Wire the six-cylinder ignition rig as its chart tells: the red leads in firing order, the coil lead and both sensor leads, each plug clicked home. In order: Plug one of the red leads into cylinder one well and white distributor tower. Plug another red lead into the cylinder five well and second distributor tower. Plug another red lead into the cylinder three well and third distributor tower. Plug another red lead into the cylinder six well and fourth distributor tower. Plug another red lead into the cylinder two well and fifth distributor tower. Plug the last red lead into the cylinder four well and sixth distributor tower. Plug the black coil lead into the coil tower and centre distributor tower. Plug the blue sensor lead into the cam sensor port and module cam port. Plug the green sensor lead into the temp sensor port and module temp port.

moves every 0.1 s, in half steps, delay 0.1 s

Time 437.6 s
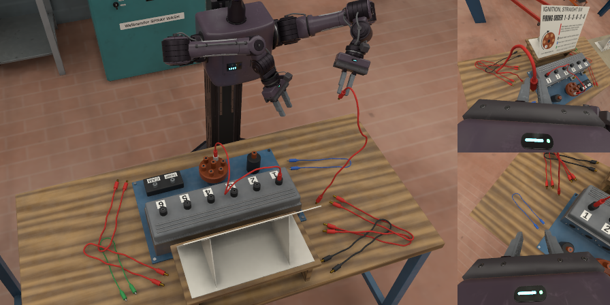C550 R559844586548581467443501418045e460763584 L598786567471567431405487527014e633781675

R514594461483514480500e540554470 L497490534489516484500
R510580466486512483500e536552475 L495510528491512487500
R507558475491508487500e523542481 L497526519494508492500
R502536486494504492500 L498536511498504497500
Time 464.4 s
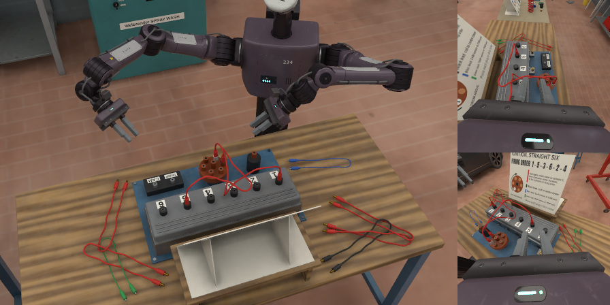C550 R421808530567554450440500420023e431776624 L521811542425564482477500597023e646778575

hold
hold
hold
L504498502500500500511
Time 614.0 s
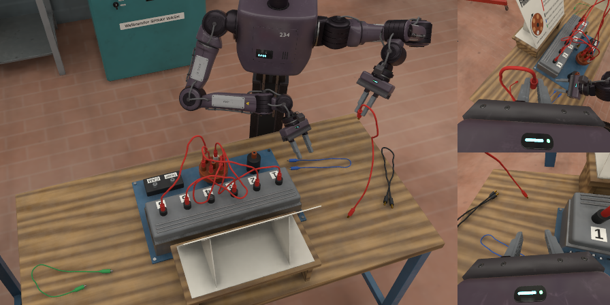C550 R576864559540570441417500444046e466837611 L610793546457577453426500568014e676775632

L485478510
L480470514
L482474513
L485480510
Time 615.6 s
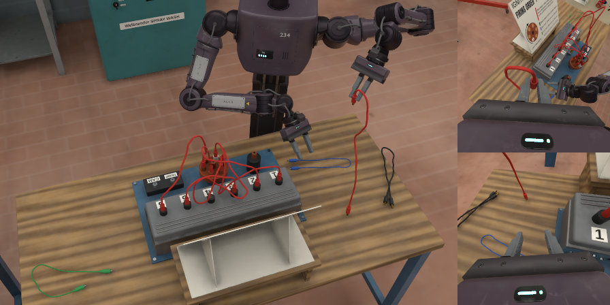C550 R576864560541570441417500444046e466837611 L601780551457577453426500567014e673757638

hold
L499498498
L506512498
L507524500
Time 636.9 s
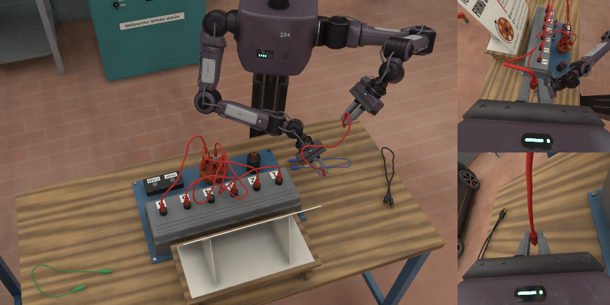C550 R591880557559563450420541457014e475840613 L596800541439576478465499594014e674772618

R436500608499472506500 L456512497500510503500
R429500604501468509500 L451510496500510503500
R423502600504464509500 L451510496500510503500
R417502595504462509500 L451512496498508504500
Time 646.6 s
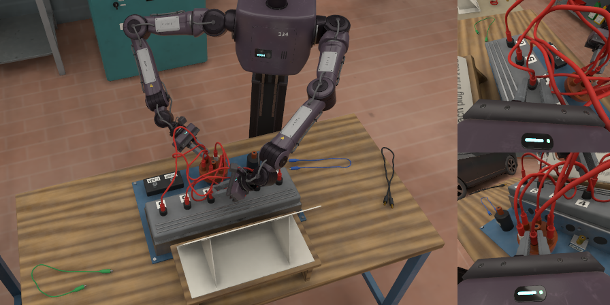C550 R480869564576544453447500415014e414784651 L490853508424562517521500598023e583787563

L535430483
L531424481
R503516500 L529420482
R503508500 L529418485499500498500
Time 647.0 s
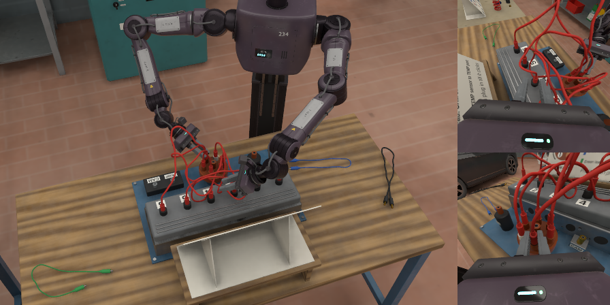C550 R480869564576544453447500415014e414784651 L497834504424563516521500598023e590778561

R503502500 L529416492499500496500
R503498500 L532416500499500491500
R504496502 L537420508498500490500
L545426515498500487500e516448506
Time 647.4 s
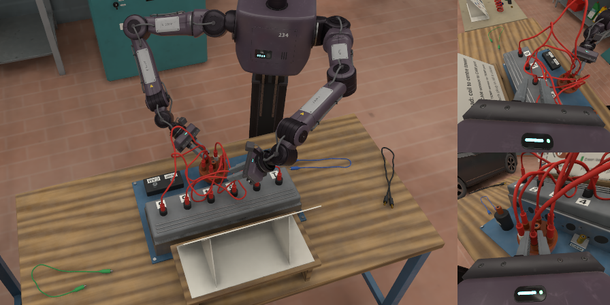C550 R480869564576545453447500415014e414783652 L505817503428568515521500598023e596766561

R503500500 L549440517497500485500
R503502500 L548454516497500485500
L538470512498502487500
L525482507499502491500
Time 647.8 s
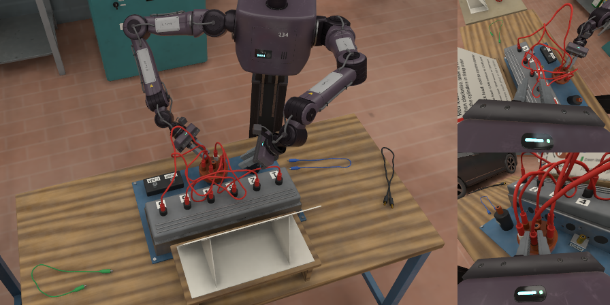C550 R480869564576545453447500415014e414783651 L513807506436575514521500598023e600756563

L512494504499500496500
L507500503
hold
hold
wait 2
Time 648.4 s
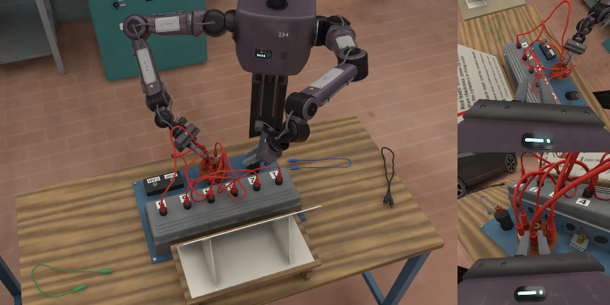C550 R480869564576545453447500415014e414783652 L514807506437576513521500598023e601755563

L501500502
hold
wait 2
R501498502
hold
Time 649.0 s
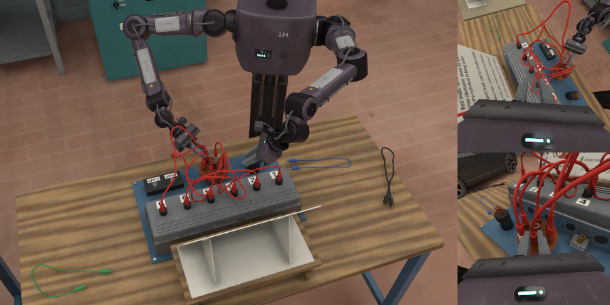C550 R480869564576545453447500415014e414783652 L514807505437576513521500598023e600755563

hold
hold
R503498500500500500515
R503498500500500500509
hold
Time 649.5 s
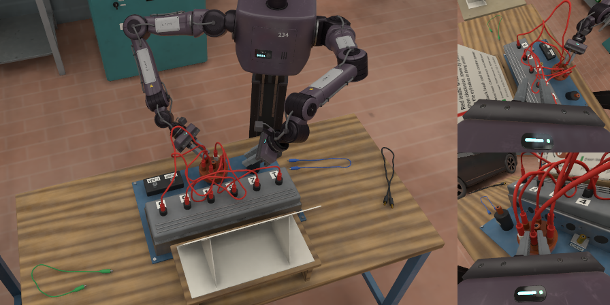C550 R480869563576545453447501415018e414783652 L514807506437576513521500598023e600755563

hold
hold
hold
R501498504
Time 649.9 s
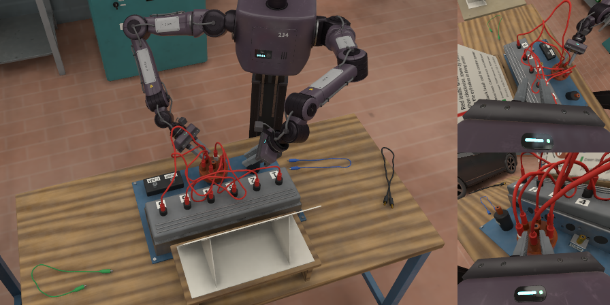C550 R480869563576545453447500415023e414783652 L514807505437576513521500598023e600755563

R496496508
R488488514
R477474519
R471462521
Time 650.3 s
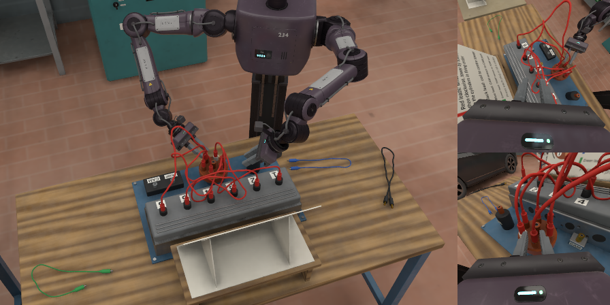C550 R476866566576545453447500415023e414779654 L513807505437576513521500598023e600755563

R467452523
R472452522
R480458517
R489470508
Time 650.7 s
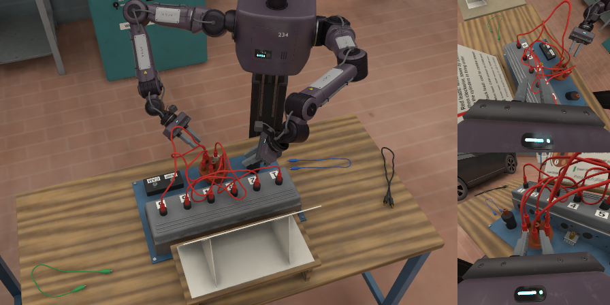C550 R470856570576545453447500415023e415770661 L514807506437576513521500598023e600755563

R496486505
R501496502
hold
hold
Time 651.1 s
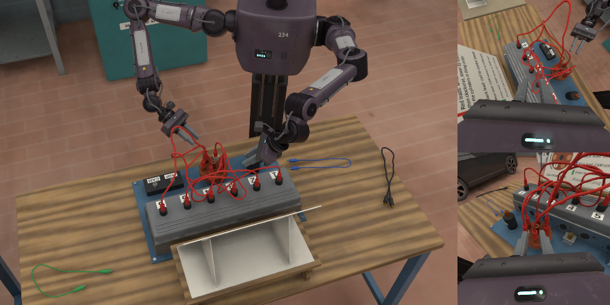C550 R470855570576545453447501415023e415769662 L513807505437576513521500598023e600755563

B498501500
B489503500
B474506500
B461509499
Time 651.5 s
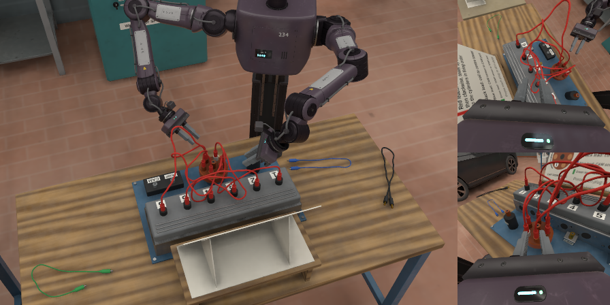C550 R472856576576545453447501415023e417769667 L516808511437576514521499598023e603755568

B451512499
B445513499
B445513499
B450512500
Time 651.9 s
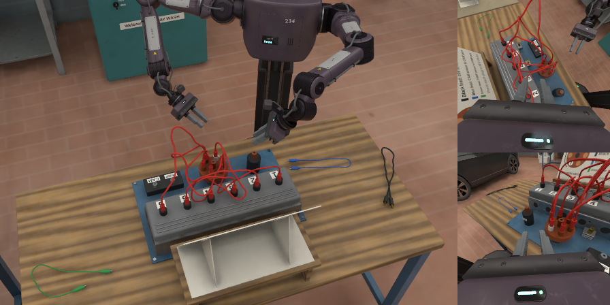C550 R480855599576545452447500415023e425769690 L524806534436576513521501598023e611755590

B459510500
B471507500
B485503499
hold
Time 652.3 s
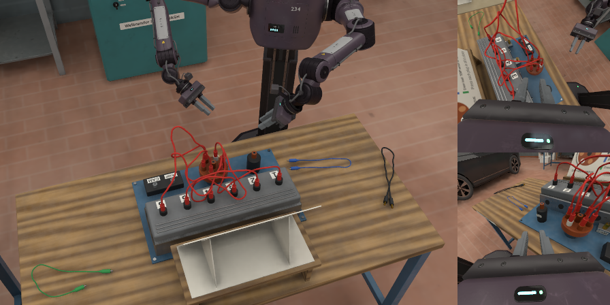C550 R485855611575545452446500416023e430770703 L528807547437576513521500598023e614755603

hold
hold
hold
hold
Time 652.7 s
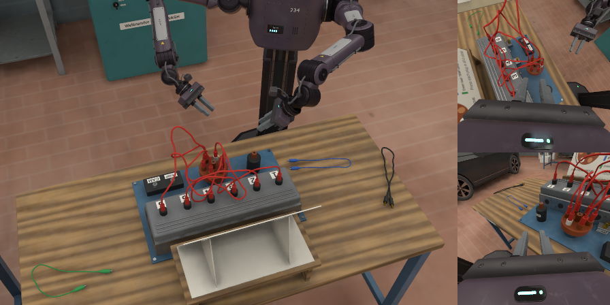C550 R484856610576545453447501415023e430769703 L527807545437576514521500598023e615755603

hold
hold
hold
hold
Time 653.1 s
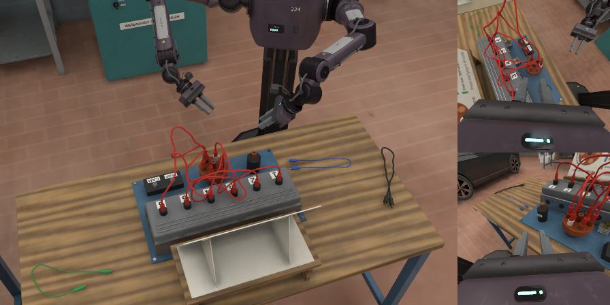C550 R484855611576545452446500416023e430769703 L528807546437576514521500598023e615755603

L505498504
L517488507505496504500
L531480510510490508500
L552474512520480511500
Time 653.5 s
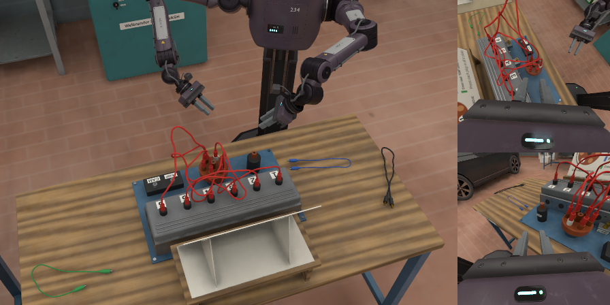C550 R484855611576545452447500416023e430769703 L532804547433573514516495599023e620756603

L572466513530472515500
L589464516537466521500
L596468518543460523500
L597476517546458524500
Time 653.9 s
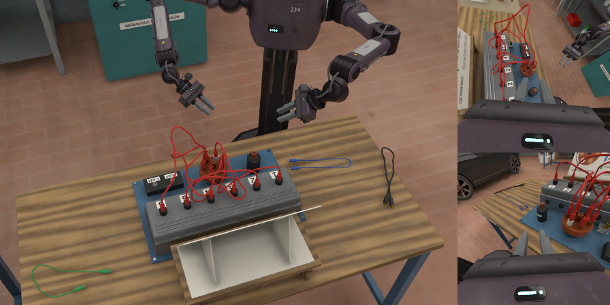C550 R484855611576545452447500416023e430769703 L548798549421560513494471596023e644765607

L591486515547456526500
L584494512549456524500
L583502510549456524500
L580508510548456523500
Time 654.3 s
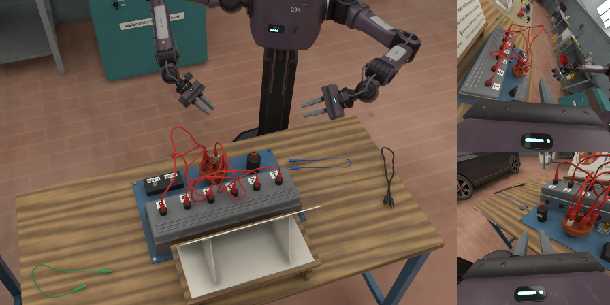C550 R484855611575545452446500416023e430769703 L568797551409541502473437573023e665781619

L577514509548456523500
L573518507548458523500
L572524506549458522500
L571530504549456522500
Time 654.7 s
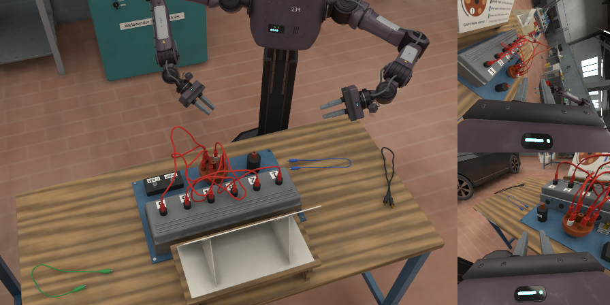C550 R484855611576545452447500416023e430769703 L586802553406527480468409528023e679789638

L569534505549456522500
L568538506549456522500
L567542505548456523500
L567546505548456523500
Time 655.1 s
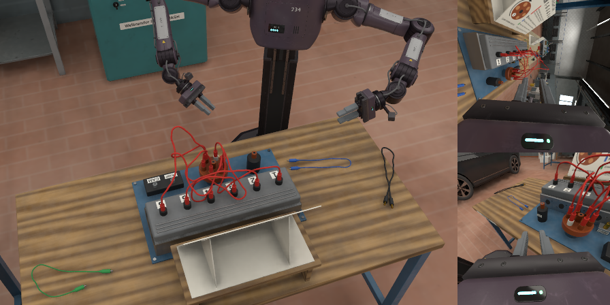C550 R484855611576545452447500416023e430770703 L601811553412523458482403483023e687785655

L567548505549454522500
L566550503549454522500
L564554504547454521500
L565560506547454521500
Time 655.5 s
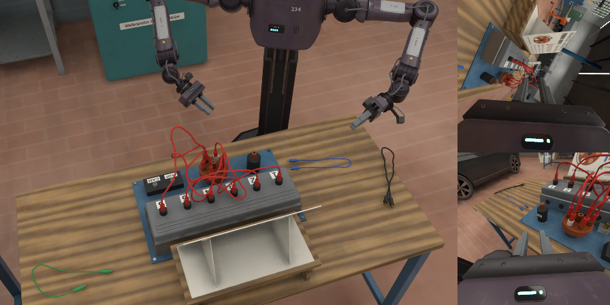C550 R484855611576545452446500416023e430770703 L616823554426529439510415447023e690772664

L565562506547454521500
L563564507545452520500
L563568507545450520500
L565570509545450520500
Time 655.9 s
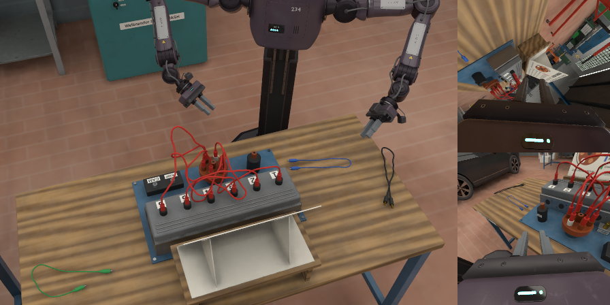C550 R484855611575545452446500416023e430770703 L628836555443541429540438433023e689767666

L563572510544450518500
L563574510543450516500
L561578511541448517500
L562580512540448516500
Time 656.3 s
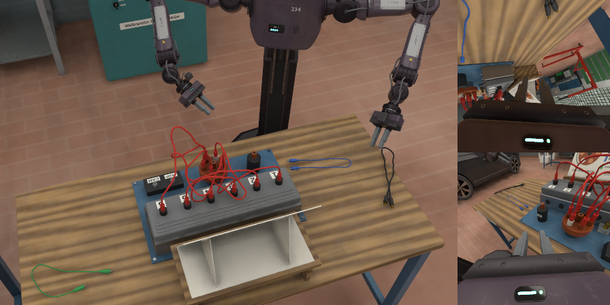C550 R484855611575545452446500416023e430770703 L644855557467561428576472442023e690768666

L564584514542446515500
L561586514541444513500
L558588513538446512500
L552580515534452510500
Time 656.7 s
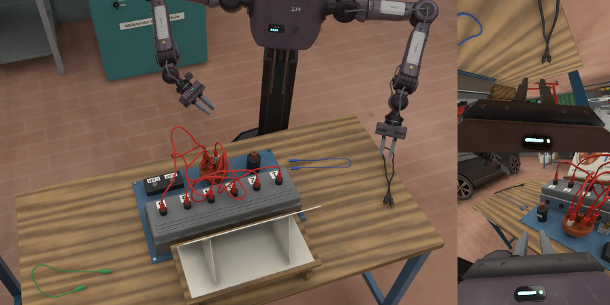C550 R484855611575545452446500416023e430770703 L656872559486577438595492468023e689778662

L544570513529458507500
L531550510521468505500
L519530506512480504500
L509512506506492501500
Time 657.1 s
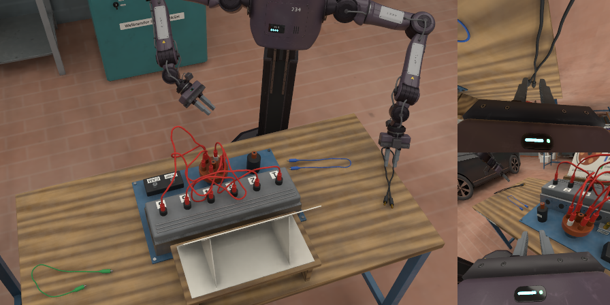C550 R485855611575545452446500416023e430770703 L663884561496586449600500492023e688787659

L502502503502498499500
hold
hold
hold
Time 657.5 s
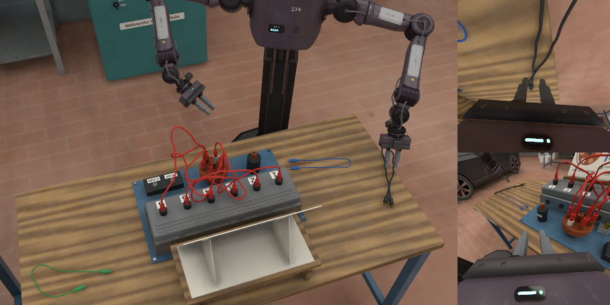C550 R484855611575545452446500416023e430770703 L664884561497587450600500493023e688787658

hold
hold
L498498501
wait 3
L498510501500506500496
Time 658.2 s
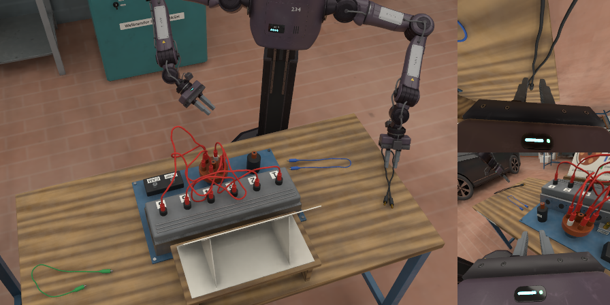C550 R484855611575545452446500416023e430770703 L663884561497587450600500493023e688787658

L498524501500512500500
L498540501500518500500
L497550500500520500500e491526487
L497548500500514500500
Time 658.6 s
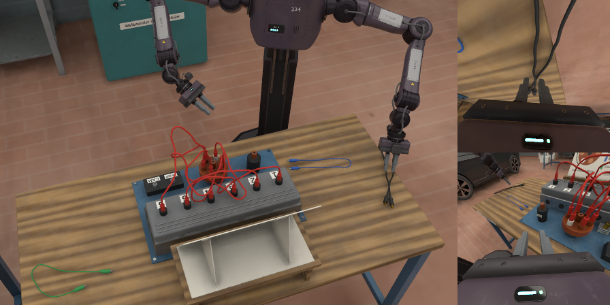C550 R484855611575545452446500416023e430770703 L663893561490587451598500481019e686792656

L497536500498508501500
L500524503
L501512502
hold
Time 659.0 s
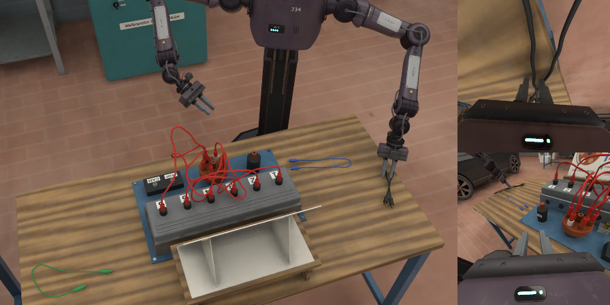C550 R485855611575545452447500416023e430770703 L663899560488586451597500477019e685795655

hold
L500498503500500500481
hold
hold
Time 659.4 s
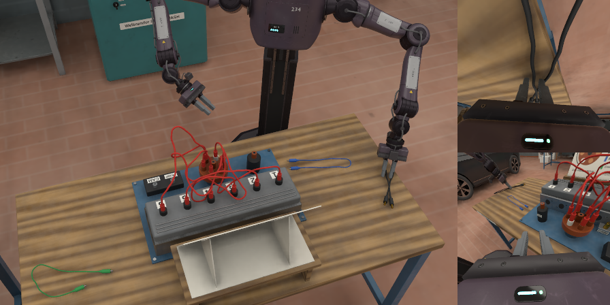C550 R484855611575545452446500416023e430770703 L663899560488586451597500477012e685796655

hold
hold
hold
hold
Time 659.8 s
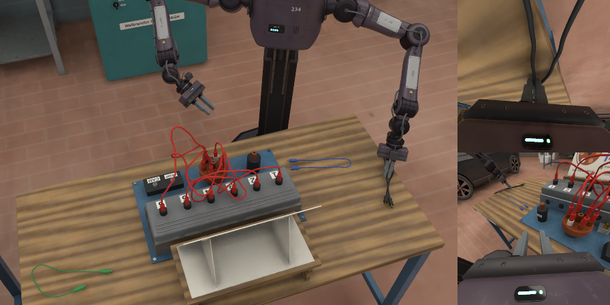C550 R485855611575545452446500416023e430770703 L663899560488586451597500477005e685796655

hold
hold
hold
L500490500496500501500
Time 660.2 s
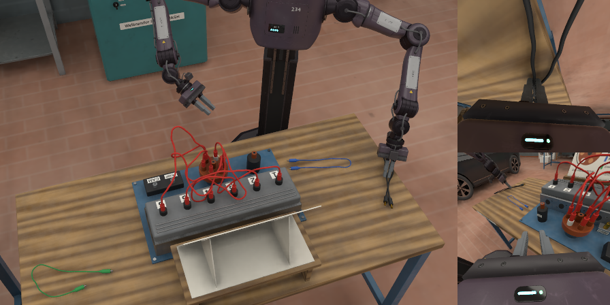C550 R485855611575545452447500416023e430770703 L663899560488586451597500477005e685796655

L499480498490500502500
L499466498481500504500
L498456497475500506500
L492456496475506506500
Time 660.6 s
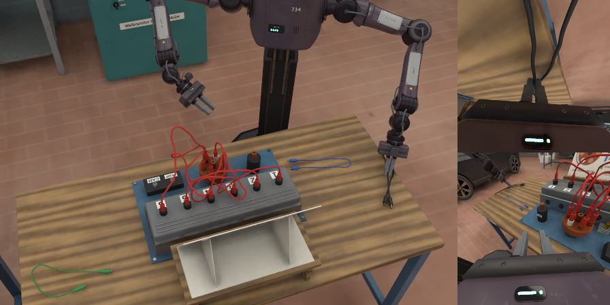C550 R485855611576545452447500415023e430770703 L662891559485578439597500477005e687790659

L481464494479512505500
L467478491488522504500
L456492489495530503500
L454500490501532502500
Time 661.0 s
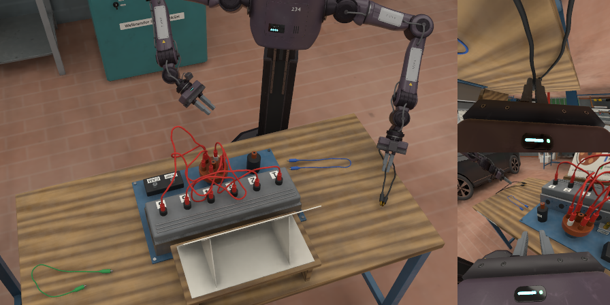C550 R484855611575545452446500416023e430770703 L656888557474572436593500462005e688789659

L459508494503528498500
L474516498508518494500
L490526502516510491500
L498530504519504489500
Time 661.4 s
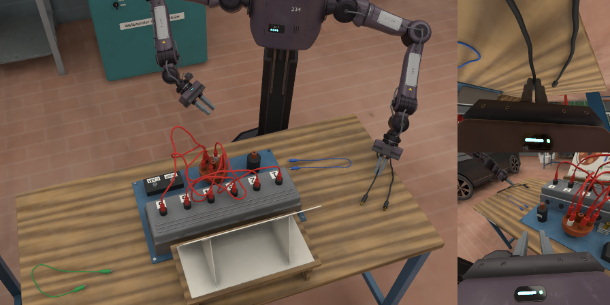C550 R485855611575545452447500416023e430770703 L650892556467578446586500449005e685795655

L502532506519500489515
L502528506515500490500
L502522506511500492500
L502512503508500494500
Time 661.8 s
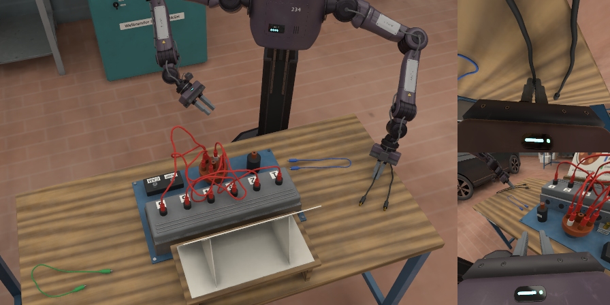C550 R484855611575545452446500416023e430770703 L650899557474586457586500448016e683799651

L501504502
L500500503
hold
L500496503
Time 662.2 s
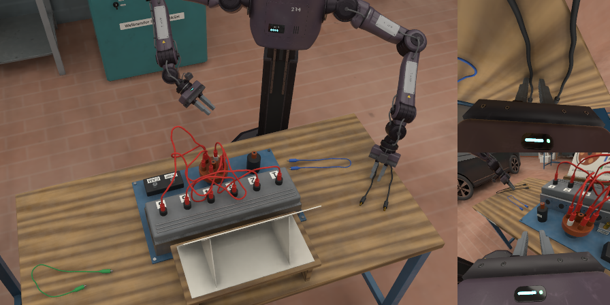C550 R484855611575545452447500416023e430770703 L650899557474587457586500448020e682800650

L501492502500500500506
L500476500
L498462494500498500514
L493458476500494500500
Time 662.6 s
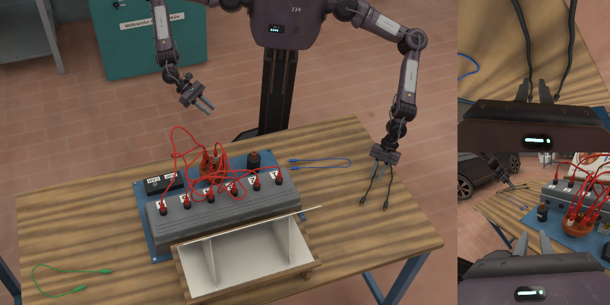C550 R485855611575545452447500416023e430770703 L650893556475587457586500449023e683798651

L485462457500492500500
L479470442500490500500
L476474431500488500500
L474476428500488500500
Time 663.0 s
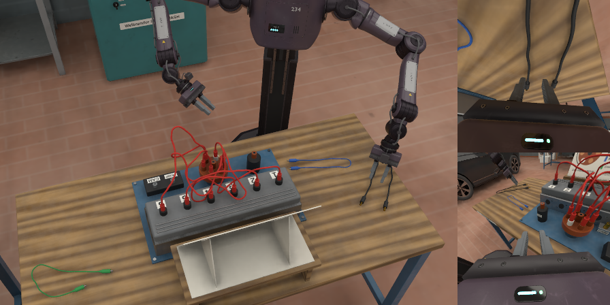C550 R484855611575545452446500416023e430770703 L645887542478587455590500456034e678802644

L475478432500488500500
L482482449500490500500
L489486466500494500500
L497492485
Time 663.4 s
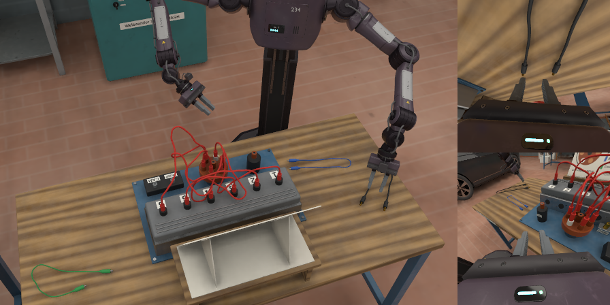C550 R484855611576545452447500416023e430769703 L641884531481587454592500462034e672805635

hold
hold
hold
L493508505497502500496
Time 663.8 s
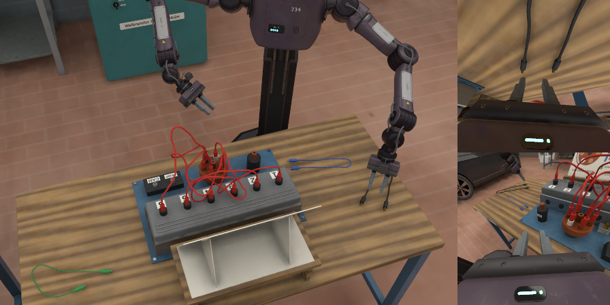C550 R484855611575545452446500416023e430769703 L641884531481587454592500462034e671805634

L486518505497508500500
L479530508497516502500e491508494
L472538509495518503500e490510492
L473542507496516501500
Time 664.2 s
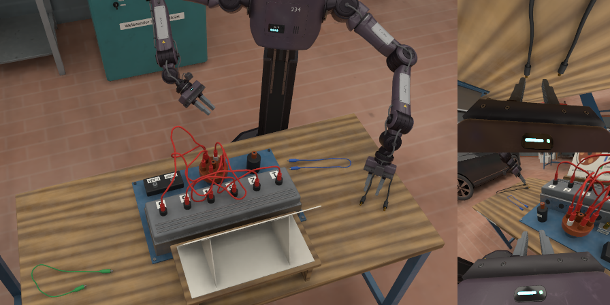C550 R484855611575545452446500416023e430770703 L636892533475585454588500452030e670807634

L481542504498512501500
L491534501498506501500
L497526502
L498516501
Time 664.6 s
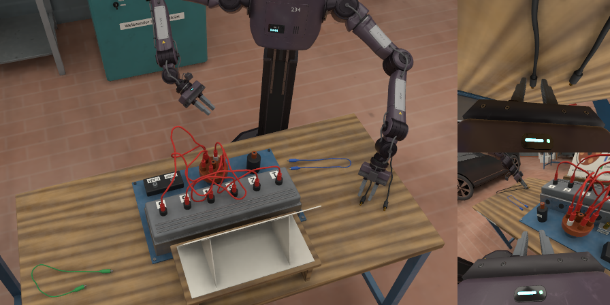C550 R484855611575545452446500416023e430770703 L634899533473585455585500448030e667810633

L501508502
L501502502
hold
L500500503500500500470
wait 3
